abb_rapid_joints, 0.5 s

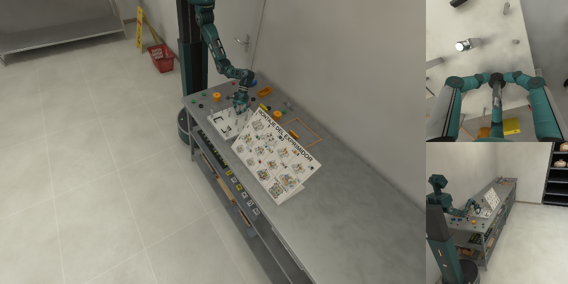R joints -2 43 72 -32 -88 -133, 639 -44 45, 2 -2 -100, -61 79 -3, 29, tips 0 -23 151, 20 11 151, -19 11 151. Torso joints 646. Base. Camera 1411 -731 1005, -52 33 -79, 50 86 3
MoveAbsJ [-1.9,43.2,71.7,-32.5,-87.7,-132.6], vmax, fine, tool0;
g_MoveTo 29.1;
Set_thumb [0.0,-23.5,151.2];
Set_index [19.8,11.4,151.4];
Set_middle [-19.2,11.1,151.4];
Set_torso [646.0];
Set_base [0.0,0.0,0.0];

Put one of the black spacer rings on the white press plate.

MoveAbsJ [-2.0,43.9,73.2,-32.5,-89.6,-133.7], vmax, fine, tool0;
g_MoveTo 34.8;
Set_thumb [0.0,-28.1,151.5];
Set_index [24.0,14.1,151.5];
Set_middle [-22.5,12.8,151.5];
Set_base [-0.1,0.0,0.0];
